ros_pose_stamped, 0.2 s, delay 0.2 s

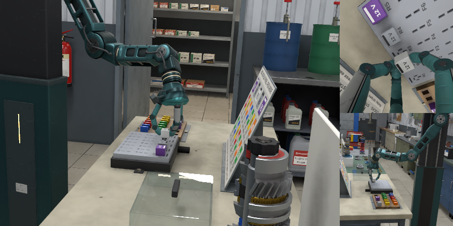R -53 -485 92, 0 0 -100, 75 67 0, 15, tips 0 -6 151, 31 18 152, -5 3 152. Base. Camera -1278 -896 480, 92 31 -25, 33 -94 5
pose: {position: {x: -0.0533, y: -0.4855, z: 0.0916}, orientation: {x: 0.409, y: 0.913, z: 0.000, w: 0.001}}
gripper: {position: 0.0148}
thumb: {thumb_x: 0.0000, thumb_y: -0.0058, thumb_z: 0.1508}
index: {index_x: 0.0306, index_y: 0.0177, index_z: 0.1516}
middle: {middle_x: -0.0051, middle_y: 0.0030, middle_z: 0.1516}
base: {forward: 0.0000, left: 0.0000, turn_left: 0.000}

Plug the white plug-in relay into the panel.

pose: {position: {x: -0.0546, y: -0.4856, z: 0.0834}, orientation: {x: 0.409, y: 0.912, z: -0.002, w: 0.000}}
gripper: {position: 0.0147}
thumb: {thumb_x: 0.0000, thumb_y: 0.0172, thumb_z: 0.1348}
index: {index_x: -0.0014, index_y: -0.0013, index_z: 0.1346}
middle: {middle_x: 0.0239, middle_y: -0.0140, middle_z: 0.1246}
